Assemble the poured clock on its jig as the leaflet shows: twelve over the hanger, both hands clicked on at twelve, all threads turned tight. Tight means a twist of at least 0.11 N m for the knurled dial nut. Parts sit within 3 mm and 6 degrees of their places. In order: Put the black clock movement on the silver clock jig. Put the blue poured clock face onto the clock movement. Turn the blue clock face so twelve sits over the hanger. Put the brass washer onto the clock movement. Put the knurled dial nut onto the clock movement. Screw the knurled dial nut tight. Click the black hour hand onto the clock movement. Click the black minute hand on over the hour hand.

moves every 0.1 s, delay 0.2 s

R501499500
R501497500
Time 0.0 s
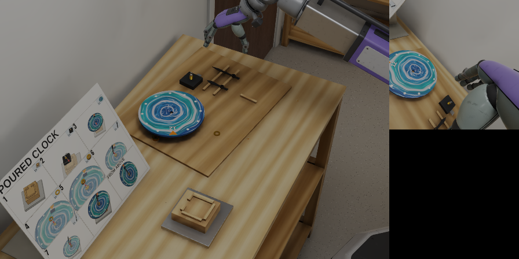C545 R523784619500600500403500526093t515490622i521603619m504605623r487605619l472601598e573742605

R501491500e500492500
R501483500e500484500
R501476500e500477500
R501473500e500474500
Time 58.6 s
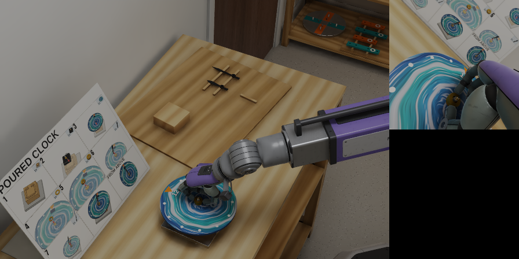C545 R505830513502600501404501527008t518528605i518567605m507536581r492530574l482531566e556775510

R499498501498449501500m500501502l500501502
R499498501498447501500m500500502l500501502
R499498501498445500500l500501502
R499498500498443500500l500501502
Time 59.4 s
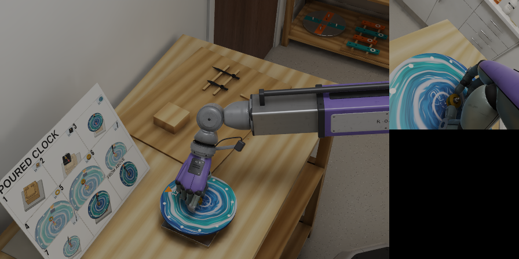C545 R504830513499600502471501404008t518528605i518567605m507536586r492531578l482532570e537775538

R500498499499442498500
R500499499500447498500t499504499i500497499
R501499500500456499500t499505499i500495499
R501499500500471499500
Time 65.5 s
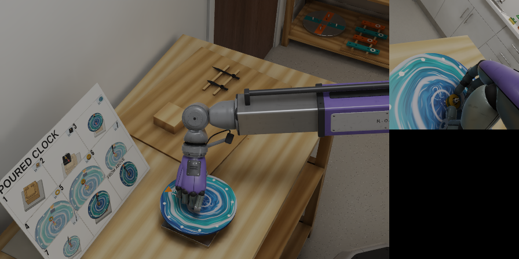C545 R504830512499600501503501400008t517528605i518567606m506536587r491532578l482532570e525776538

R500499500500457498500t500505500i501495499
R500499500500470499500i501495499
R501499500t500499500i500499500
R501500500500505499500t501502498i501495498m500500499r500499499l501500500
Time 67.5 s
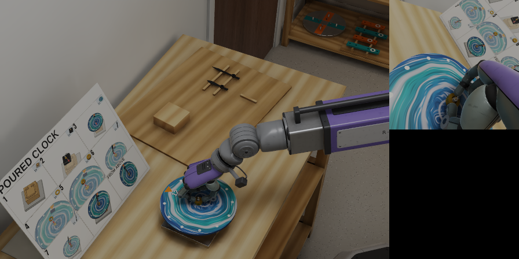C545 R505830513501600499400501501000t518533605i518562604m507532573r492529566l483531558e557775519

R501501500501556500500l500501504
R501501500501557500500
R501501499501558499500m500501501
R500502499501558499500
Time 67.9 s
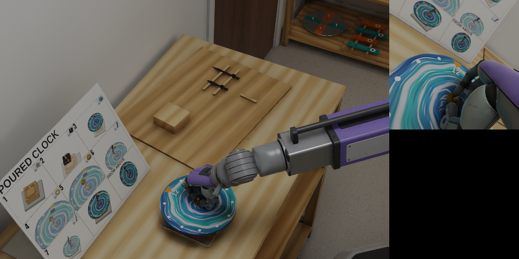C545 R505830513500600499431501572000t519533604i518562604m507533578r492530571l483531563e552775502

R500502499501558498500
R500501500500556498500
R500501500500549499500
R500501500500539499500
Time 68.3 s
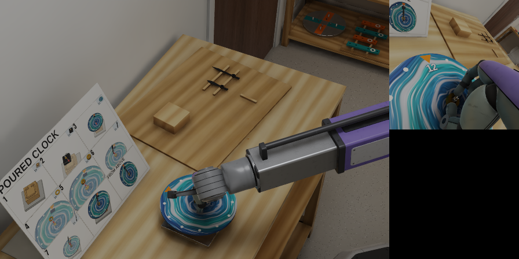C545 R505830512499600500507500600001t519533604i518562604m507534579r492530571l482531564e532776491

R500501501500523499500
R501501501499509499500
R501501501499502499500
hold
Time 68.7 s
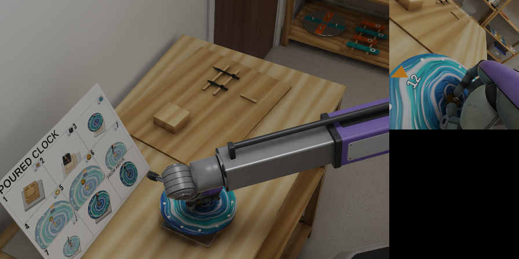C545 R505830512499600501559500581001t518532604i518562604m507534579r492530571l482531564e517776493

Rt499503498i500498500r499500500
Rt500501499i500499500r499500500
R501500501500499500500t500499500i500501500r500500499l500500499
Rr501500499l501500500
R501500501500497500500t500498500i500501500l501500500
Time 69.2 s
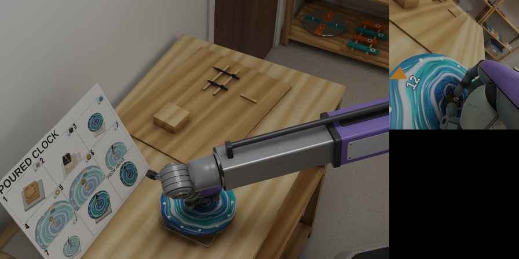C545 R505830512500600500560500580001t519532604i518562604m507534579r491530572l482531564e516776493

R501499501500486500500i500501500
R501499501500473500500t500497500i499503501
R501499501500460500500t500497500i499504501
R501499502500449500500
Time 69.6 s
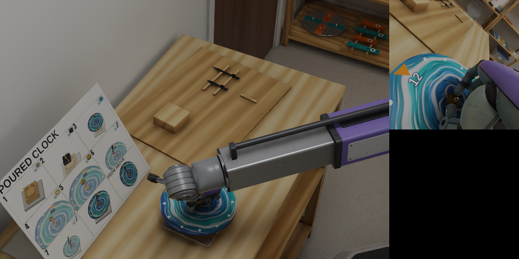C545 R505830512500600500548500588003t519530604i518564604m507534579r492530571l483531564e518776493

R502498502500443501500i500501500
R502498502500443501500m500501502r499500502l500500502
R501498501500443501500t499501500m499501505r499501503l500500504
R500499501500443501500m499501505r499500504l500500504
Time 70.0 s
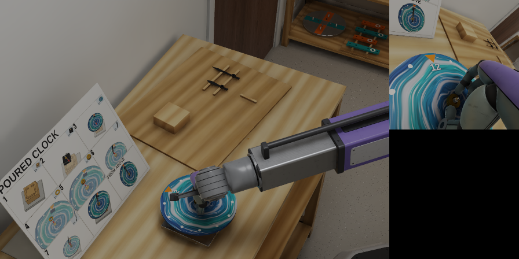C545 R505830513501600500477500597008t519528604i518567605m507534579r492530571l483531564e536776493

R500499501499442501500m499501505r499501503l500500504
R500499502499443501500m500501503r500500502l500501502
R500498502499445502500r500501502l500501502
R500498502499449502500l500501502
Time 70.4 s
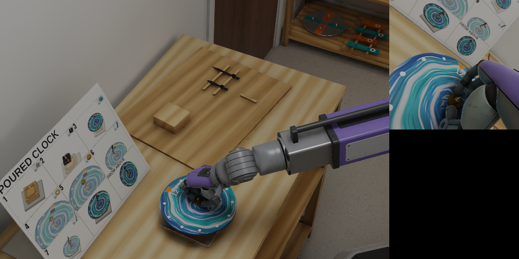C545 R505830513502600500412501548007t518528604i518567605m506535585r491531576l482531568e553775505

R500498502499449501500m500501501r500500501l500501502
R499498502499449501500
R498498501498448500500
R498498500498445500500
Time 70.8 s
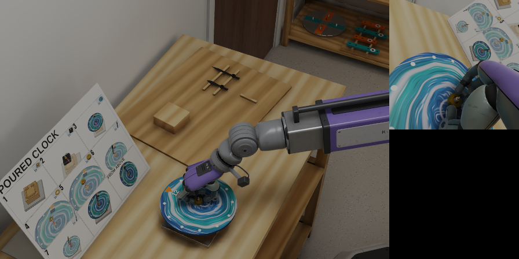C545 R505830513501600502403501475007t518529604i518567605m506536586r491532578l482532570e556775522

R499498500498444500500
R500498500498443500500
R500498500498442499500
R500498500499443499500
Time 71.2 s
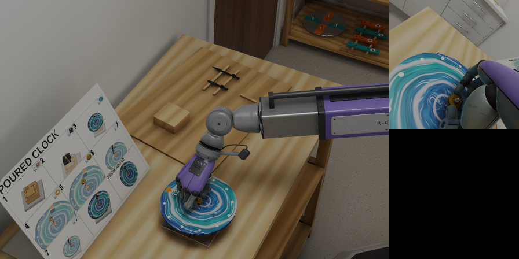C545 R504830513499600502450501413008t518529604i518567605m506537587r491531578l482532570e543776535

R500498500499442499500
R500498500500443498500
R500498500500448498500t500503500i500497500
R500499500500456498500t500505500i500496500
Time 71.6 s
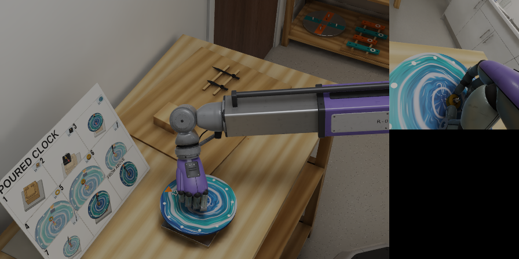C545 R504830512498600500531501405008t518529604i518567605m506537587r491531578l482532570e520776537

R501499500500469499500i501496500
R501499500500485499500t500500499i500499500
R501500500500503499500t500502498i501496498m500499499r500500498l501500499
R501500500500519499500t500507496i501492496m500498496r500499496l501499496
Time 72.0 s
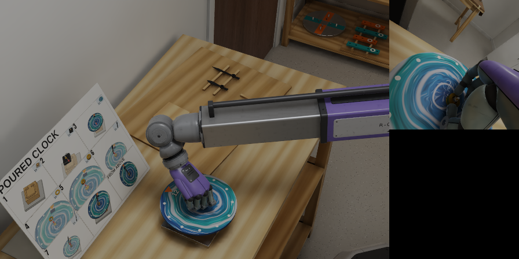C545 R504830512499600500577501436004t518532605i518564605m506537587r491531578l482532570e506776528

R501499501500534500500t501510495i502489494l502499496
R501499502500547500500i502491495m500498496r500499496l502499496
R501499502500555500500t501513495i502490495m500498496r500499496l502500496
R501500502499557501500t501513494m500498496r500499496l501499496
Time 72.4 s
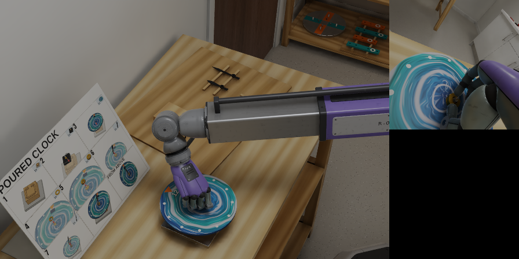C545 R504830512500600501551500414002t518531604i519562603m506535583r492531575l483531567e510777532

R502500502500557501500m500499496r500499496l501499496
R502500502500557501500m500499496r500499496l500499496
R502501501500557501500m500499496r500499496
R502501501500557501500m500499496r500499496l500500498
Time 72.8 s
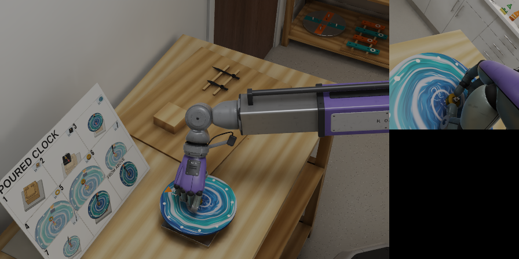C545 R504830513501600501471501404000t518532605i519561603m507533579r492529571l484530562e530776539

R502501501500555501500m500499496r500499496l501501498
R502501501500553501500t500510495i501493498r500500496
R502501500501550501500t500506496i500496499m500501498l500501500
R502501500501550501500t500504497i500498501m500501501r500501500l500500503
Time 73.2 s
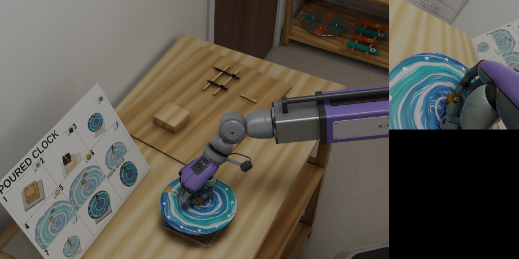C545 R504830513501600499410501456000t518532605i519561603m507532574r492528567l484531558e550776531

R502501500501550501500i500498500m500502504r500501502l500500505
R502501500501552500500m500501505r500501503l500500506
R501501500501556500500m500501505r499501503
R501501500502557500500l500501504
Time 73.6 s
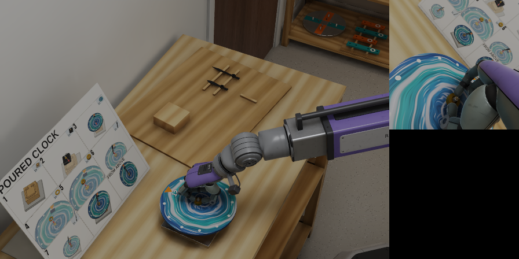C545 R505830513500600499404501527000t518533604i518562604m507533575r492529568l483531560e557775516

R501501500502558500500
R501501500501558499500
R500501500500558499500
R500501500501558499500
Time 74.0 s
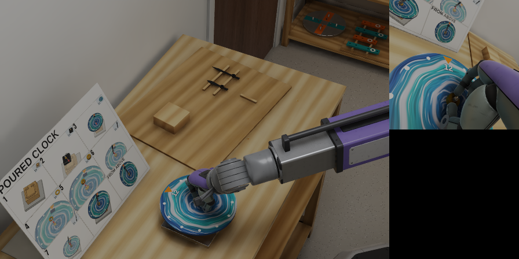C545 R505830512499600499454500589000t518533604i518562603m507533579r491530572l483531564e548776498

R500501500501556499500
R500501500500550498500
R500501500499540498500
R500501501500525499500
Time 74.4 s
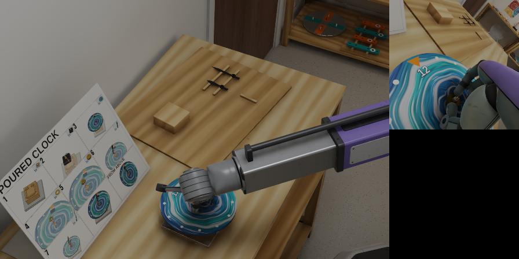C545 R505830512499600500533500594000t518533604i518562603m507533579r491530572l482531564e527776491

R501501501500511499500
hold
R501501501
Ri500498500m500500501r500500499
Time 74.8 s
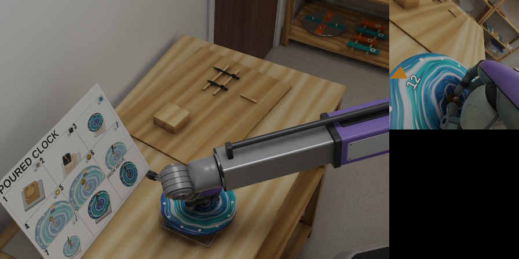C545 R505830512500600500560500580000t518533604i518562603m507533579r491530572l482531564e516777493

Rt500502499i500499500r500500499
R501500501500499500500t500499500i500501500m500500499r500500499l500500499
Rm500500499r500500499l500500499
R501499501500497500500t500499500i500501500r500500499l500500501
R501499501499487500500t500498500i500501500r500500501l500500501
R501499501499475500500t500497501i499503501r500500501
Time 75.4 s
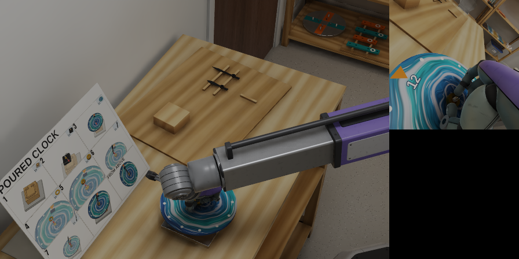C545 R505830512500600501560500580001t518532604i518563603m507533579r491530572l482531563e516777493

R501499501500461500500t500497500i499503501
R501499502500450501500i499503501r500500499
R502498502500444501500i500501500
R501498502500443501500m500501502r500500501l500500502
